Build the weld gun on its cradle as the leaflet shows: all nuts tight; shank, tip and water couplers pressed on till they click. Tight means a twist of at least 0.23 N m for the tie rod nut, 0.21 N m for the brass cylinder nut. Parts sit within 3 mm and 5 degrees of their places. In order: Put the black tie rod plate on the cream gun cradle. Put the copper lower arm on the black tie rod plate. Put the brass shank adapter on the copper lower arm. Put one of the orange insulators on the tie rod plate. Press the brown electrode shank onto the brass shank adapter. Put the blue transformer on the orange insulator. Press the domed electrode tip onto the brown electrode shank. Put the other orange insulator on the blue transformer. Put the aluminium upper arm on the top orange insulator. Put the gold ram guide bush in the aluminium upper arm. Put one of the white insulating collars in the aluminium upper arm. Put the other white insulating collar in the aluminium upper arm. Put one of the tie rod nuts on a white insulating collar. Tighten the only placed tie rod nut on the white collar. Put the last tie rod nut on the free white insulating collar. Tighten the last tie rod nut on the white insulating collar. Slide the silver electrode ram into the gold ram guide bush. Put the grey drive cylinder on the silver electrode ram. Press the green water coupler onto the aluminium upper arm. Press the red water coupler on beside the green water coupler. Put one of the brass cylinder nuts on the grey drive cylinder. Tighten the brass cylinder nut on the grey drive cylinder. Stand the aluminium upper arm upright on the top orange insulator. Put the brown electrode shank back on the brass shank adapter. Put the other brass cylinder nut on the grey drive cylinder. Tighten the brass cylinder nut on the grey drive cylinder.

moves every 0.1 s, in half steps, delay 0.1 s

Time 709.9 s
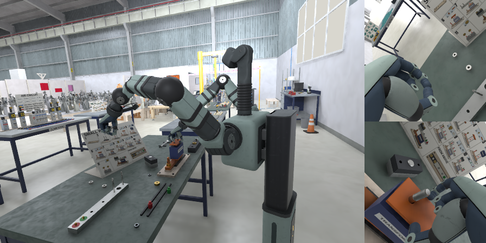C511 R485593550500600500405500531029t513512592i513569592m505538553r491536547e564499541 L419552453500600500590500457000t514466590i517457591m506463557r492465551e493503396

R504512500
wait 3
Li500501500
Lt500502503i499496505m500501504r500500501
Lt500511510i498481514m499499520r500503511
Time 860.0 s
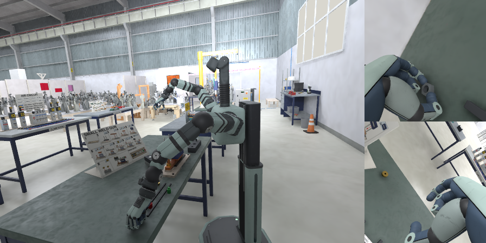C511 R449551649500600500401500517026t513513591i513566591m505537562r492534555e536513660 L452630406500600500559500580008t514476591i515447592m506463562r491466555e521538441

Lt500501500i500501500
Lt500498498i500502498m500500499r500500499
Lt501495497i501504497m500500497r500500497
Li501505497
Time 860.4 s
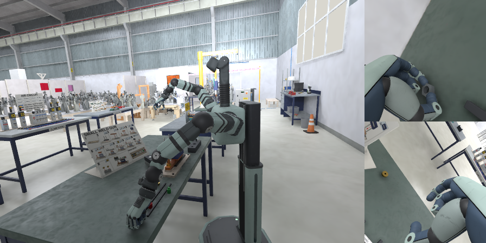C511 R449551649500600500401500517026t513513591i513566591m505537562r492534555e536513659 L452630406500600500559500580007t514476590i515449591m506463562r491466555e521538441

Lt501495499i501506498m500500497r500500498
Lt500494499m500500497r500500498
L502496501t500494498r500500498
L502488501i501507497m500500497r500500498
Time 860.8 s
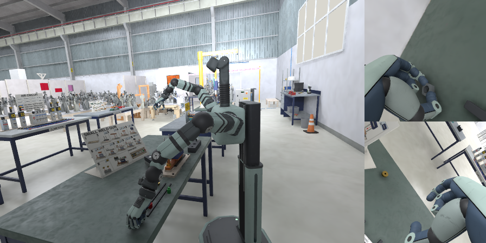C511 R449551649500600500401500517026t513513591i513566591m505537562r492534555e536513659 L452630406500600500559500580006t515475590i515449592m506463558r491466551e521538441

L502476501
L504466502m500500497r500499498
L506458505
L509446514
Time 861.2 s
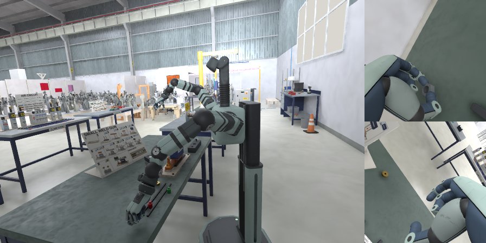C511 R449551649500600500401500517026t513513591i513566591m505537562r492534555e536513659 L452625406500600500560500580006t514475590i515449592m506463555r491466549e522536440

L508434524m500499499r500499498
L510422537500502500500e526458502
L514412548500504500500e530454502
L516406551500504500500
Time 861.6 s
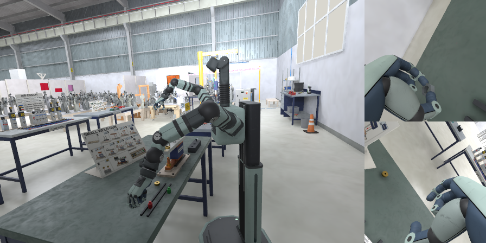C511 R449551649500600500401500517026t513513591i513566591m505537562r492534555e536513659 L453610413500600500560500580007t514475590i515449592m506462553r491464547e527528440

L516406551
L516408551499504497500
L515406553
L515406553501504498500
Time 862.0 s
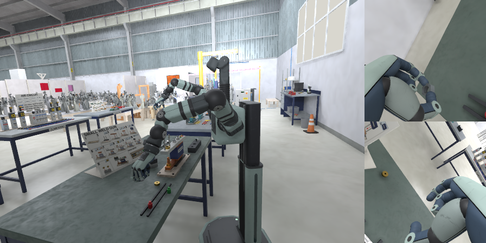C511 R449551649500600500401500517026t513513591i513566591m505537562r492534555e536513660 L456589424500600500563500578007t514475590i515449592m506462553r491464547e535516443

L515406553
L515412549500502500500
L514422543500502500500
L510454525
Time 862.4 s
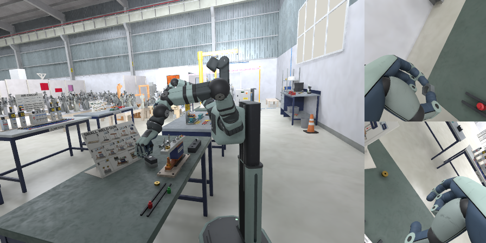C511 R449551649500600500401500517026t513513591i513566591m505537562r492534555e536513660 L459570435500600500564500577007t514475590i515449592m506462553r491464547e540506449

L504484509
Le495506497
hold
hold
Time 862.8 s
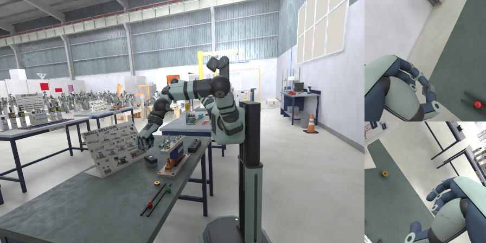C511 R449551649500600500401500517026t513513591i513566591m505537562r492534555e536513659 L460566437500600500564500576007t514475590i515449592m506462553r491464547e541503451

L503498499
hold
B499498498
B495491494
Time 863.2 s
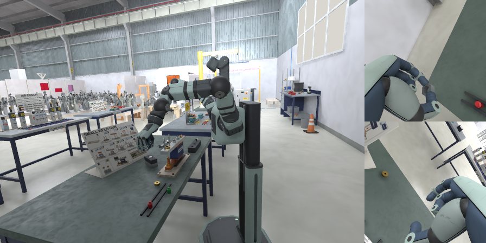C511 R449551649500600500401500517026t513513591i513566591m505537562r492534555e536513659 L460566437500600500565500576007t514475590i515449592m506462553r491464547e541504450

B489482487
B482472481
B477464474
B473457469
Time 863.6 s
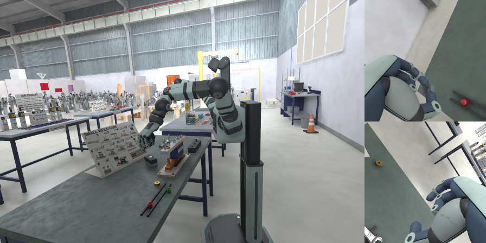C511 R458550663500600500402500521026t513513591i513566591m505537562r492534555e544513669 L459566451500600500568499573007t514475590i515449592m506462553r491464547e542504459

B469451465
B467448463
B465446461
B465446460
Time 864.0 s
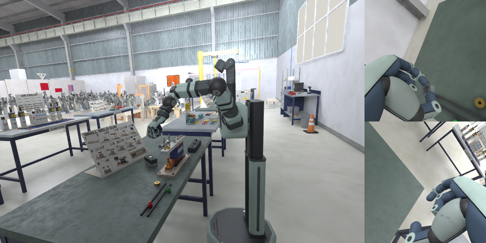C511 R485551699500600500405500532026t513513591i513566591m505537562r492534555e569513693 L463566488500600500575500566007t514475590i515449592m506462553r491464547e545504485

B465446461
B467449463
B470453467
B474460471
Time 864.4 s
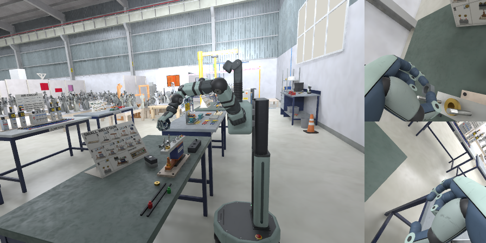C511 R518551733500600499409500543026t513513591i513566591m505537562r492534555e600513717 L471565526500600500583500556007t514475590i515449592m506462553r491464547e552504513

B479467476
B485475482
B491484489
hold
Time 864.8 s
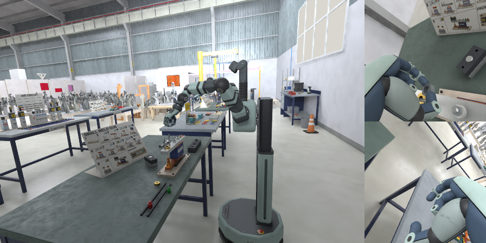C511 R538551750500600499412500548026t513513591i513566591m505537562r492534555e621513730 L478565547500600500586500551007t514475590i515449592m506462553r491464547e558504531

hold
hold
hold
hold
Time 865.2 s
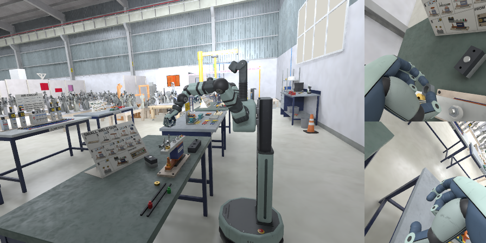C511 R537551750500600500413500549026t513513591i513566591m505537562r492534555e623513731 L477567546501600500586499551007t514475590i515449592m506462553r491464547e558504532

hold
hold
hold
hold
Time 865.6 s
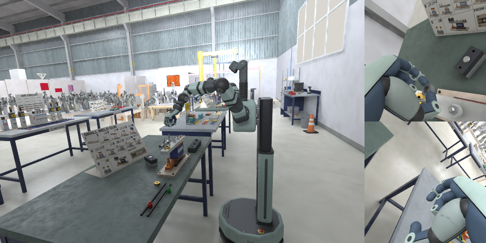C511 R538551751500600500413500549026t513513591i513566591m505537562r492534555e624513731 L478566547500600500586500551007t514475590i515449592m506462553r491464547e559504532

hold
L519522519500502500500
L536544543500504500500
L543556552500506500500
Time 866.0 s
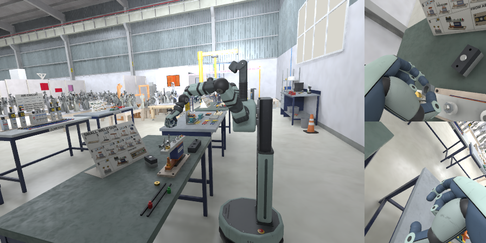C511 R538551750500600500413500549026t513513591i513566591m505537562r492534555e624513731 L480569550500600500587500550007t514475590i515449592m506462553r491464547e559504532

L541558548500506500500
L529552535
L519540521502502501500
L509522509502502501500
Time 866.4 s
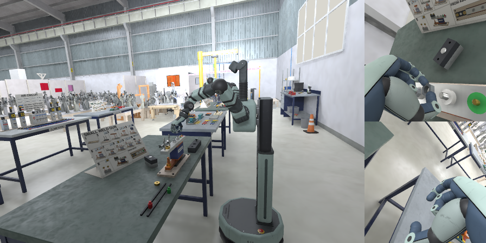C511 R538551751500600500413500549026t513513591i513566591m505537562r492534555e624513731 L487581559500600499588500547007t514475590i515449592m506462553r491464547e557505533

hold
hold
hold
hold
L502504496
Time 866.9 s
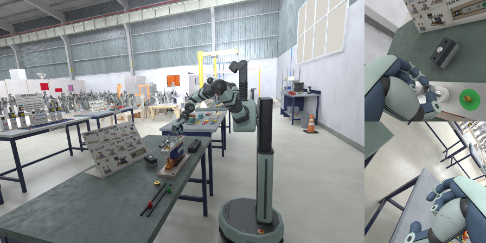C511 R538551750500600500413500549026t513513591i513566591m505537562r492534555e624513731 L488583560500600500589500546007t514475590i515449592m506462553r491464547e556506532

L503512495
L502514496
L503512499
L503512499498500499500
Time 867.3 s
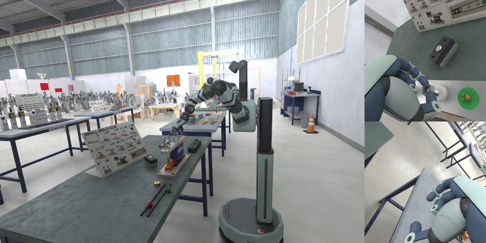C511 R538551750500600500413500549026t513513591i513566591m505537562r492534555e624513731 L488585559500600500589500546007t514475590i515449592m506462553r491464547e555507532

L501512498
L501508498500500500500
hold
hold
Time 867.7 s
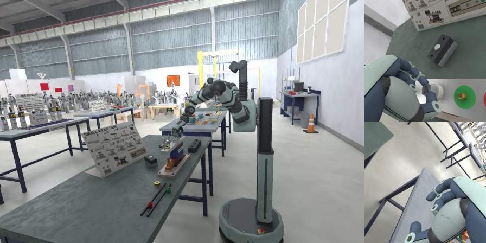C511 R538551751500600500413500549026t513513591i513566591m505537562r492534555e624513731 L488587560500600499589500546007t514475590i515450592m506462553r491464547e554507533

L502502496500514500500t501490496i502510494
L502502496500530500500t502488495i503512493
L502500496500544500500r500499500
L504500497500554500500t501487494i500513492e528542433
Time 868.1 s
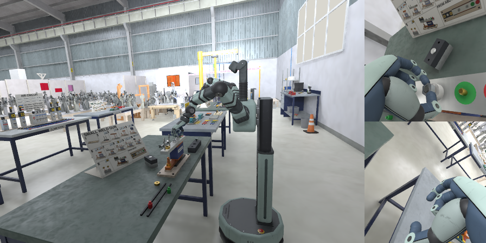C511 R538551751500600500413500549026t513513591i513566591m505537562r492534555e623513731 L488587559500600499595500533006t515475590i520451591m506462553r491464547e556509529

L502500501500562500500
L502500501500566500500e523576429
L503500499500568500500t504487494i498513492e514594433
L504500497500568500500e505590451
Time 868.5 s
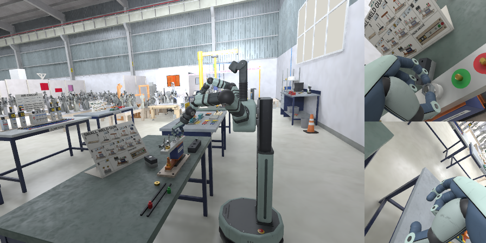C511 R538551751500600500413500549026t513513591i513566591m505537562r492534555e623513731 L488587560500600500599500486006t514474590i519450592m506462553r491463547e562520514

L504500497500566500500e499570470
L504500497500566500500e493548487
L504500497499566502500
L504500497499566502500
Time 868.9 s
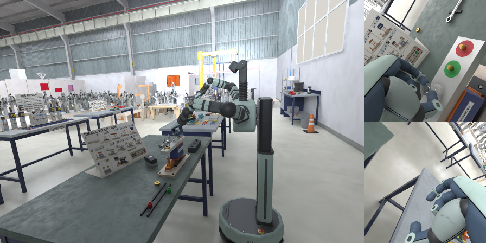C511 R538551751500600500413500549026t513513591i513566591m505537562r492534555e624513731 L488587560500600500580500440006t516475591i515450592m506462553r491463547e562536506

L504500497498568499500
L504500497498568499500
L502500496500566500500
L502500496500564500500
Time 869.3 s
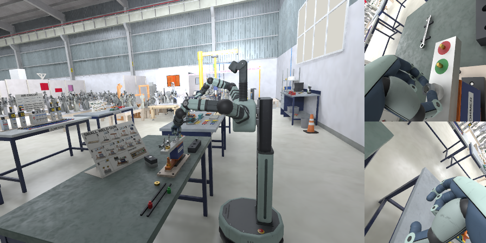C511 R538551751500600500413500549026t513513591i513566591m505537562r492534555e624513731 L488587560500600500541500409006t517475591i515450592m506462553r491463547e559533510

L503500495497554501500
L503500495497540501500
L503500495500522500500t500487494m500500499
hold
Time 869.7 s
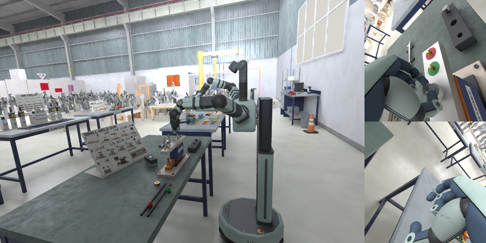C511 R538551751500600500413500549026t513513591i513566591m505537562r492534555e624513731 L488587560500600500506500400006t517474591i515449592m506462553r491463547e552526518

hold
hold
L500500496498512499500
L502500496498528499500
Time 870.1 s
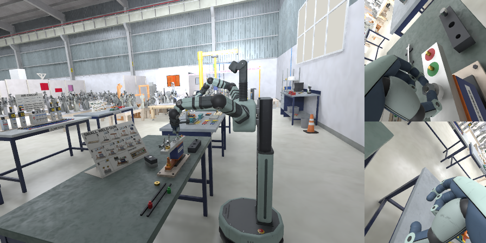C511 R538551751500600500413500549026t513513591i513566591m505537562r492534555e624513731 L488587560500600501503501400006t516474591i515449592m506462552r491463547e552526519

L502500496498542499500
L502500496498554499500
L500500496497562501500
L500500496497566501500
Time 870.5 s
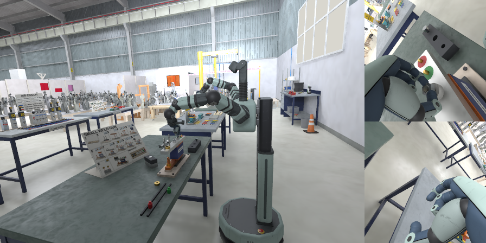C511 R538551751500600500413500549026t513513591i513566591m505537562r492534555e624513731 L488587560500600501469501405006t516474591i515449592m506462552r491463547e545521529

L502500496498566499500e463488580
L502500496498566499500t499488494
L503500495497568501500e475500561
L502500496497568501500
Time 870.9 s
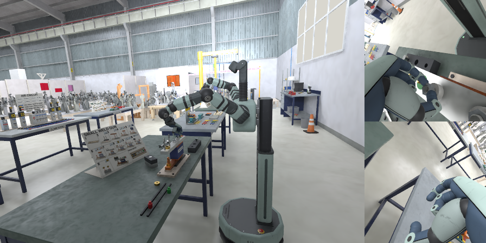C511 R538551751500600500413500549026t513513591i513566591m505537562r492534555e624513731 L488587561500600501427501432006t516474591i515449592m506462552r491463547e538517545

L502500496497566501500e479510545
L500500496498566499500
L502500496498566499500e483514538
L502500496497566501500
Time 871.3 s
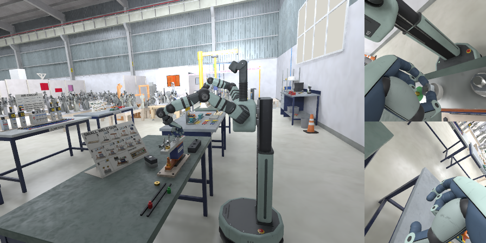C511 R538551751500600500413500549026t513513591i513566591m505537562r492534555e624513731 L488587560501600500403501476006t515474591i515449592m506462552r491463547e535518555

L502500496497566501500e490508542
L502500496499566502500
L502500496500554500500
L502500496498540499500
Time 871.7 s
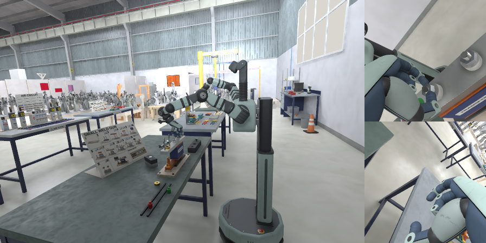C511 R538551751500600500413500549026t513513591i513566591m505537562r492534555e624513731 L488587560500600500403500525006t514474591i515449592m506462552r491463547e533519564

L501498498500522500500
hold
hold
hold
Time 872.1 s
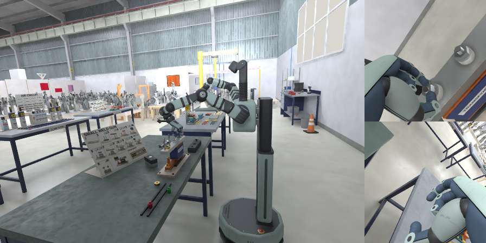C511 R538551751500600500413500549026t513513591i513566591m505537562r492534555e624513731 L488587560501600500407500538006t514474591i515449592m506462552r491463547e533518569

Lt500490496i502511494
L501500498t500497499i501504498
L501500498499498502500t500501500i500499500
hold
L504500497500498500500t500501500i500499500
L504500497500492500500t500501500i500499500
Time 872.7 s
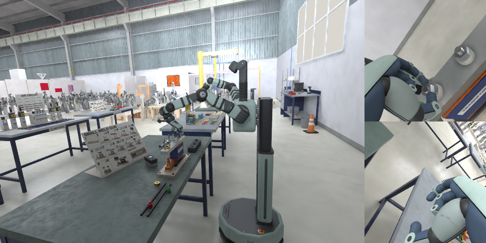C511 R538551751500600500413500549026t513513591i513566591m505537562r492534555e624513731 L488587560500600500407500537008t514475591i515448592m506462552r491463547e533518569

L501500498500454500500t500504500i500497500
L501500498502416501500t500507501i499494500m500501503r500501502
L503500495502398501500t500504499i499495499m500501505r500502505
L503500495502394501500t500500499m500500505r500502506
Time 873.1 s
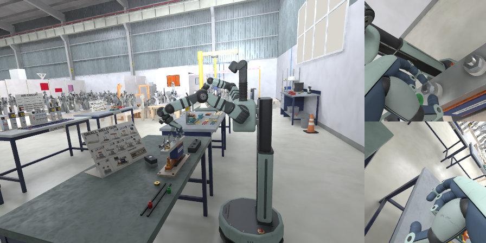C511 R538551751500600500413500549026t513513591i513566591m505537562r492534555e624513731 L488588560500600500400500494015t514481592i514443592m506463554r491464548e533519561

L503498499502394501500m500500505r500501505
L503498499502396501500m500500505r500501504
L503498499502396501500
L501498498502394501500
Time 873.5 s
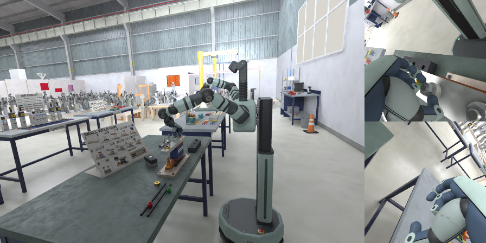C511 R538551750500600500413500549026t513513591i513566591m505537562r492534555e624513731 L488588560500600500435500424015t514480590i514441591m506463561r491466555e539518543

L502498496502394501500i500501500
L504498497503394499500m500500501e569494423
L503498499503396499500
L501498498500398500500
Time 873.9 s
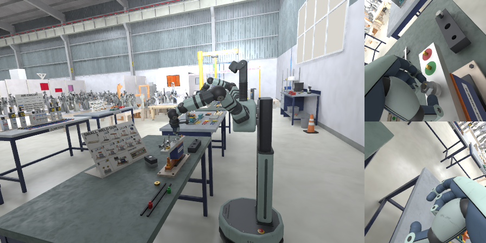C511 R538551750500600500413500549026t513513591i513566591m505537562r492534555e624513731 L488587559501600500510500400014t514479590i514442591m506463562r491467555e553514526

L501498498500416500500e548506459
L502498501499436502500
L500500500499448502500e521476507
L501500498500444500500e515430553
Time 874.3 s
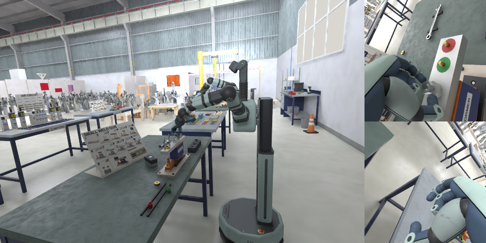C511 R538551750500600500413500549026t513513591i513566591m505537562r492534555e623513731 L488587559500600500563500423014t514479590i514442592m506463562r491467555e565515516

L503498499500426500500e511412582
L506496501500404500500
L505498503502396501500e495450579
L503498499502394501500
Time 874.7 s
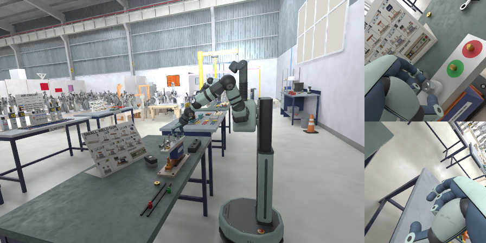C511 R538551751500600500413500549026t513513591i513566591m505537562r492534555e623513731 L489587559501600499596499473014t514479590i514442592m506463562r491467555e568500529

L501500498501394498500
L500500500500394500500
L501498503499394502500
L504498502502392501500
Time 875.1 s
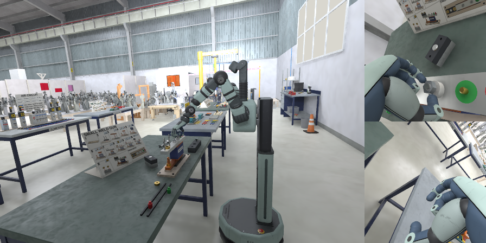C511 R538551751500600500413500549026t513513591i513566591m505537562r492534555e623513731 L488587559501600499587500550014t514479590i514442592m506463562r491467555e562493552

L503498499502392501500
L501500498500392500500
L500500500500394500500
L501500503502402501500
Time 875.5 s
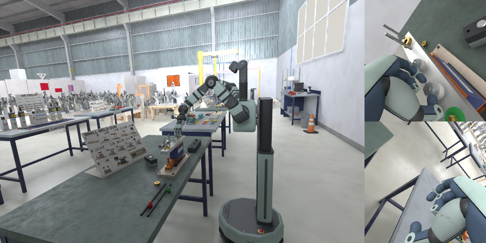C511 R538551751500600500413500549026t513513591i513566591m505537562r492534555e624513731 L489587560501600500523500597014t514479590i514442592m506463562r491467555e551498573

L502502501502440501500
L503502499500480500500
L505498496
L505498496500500500500
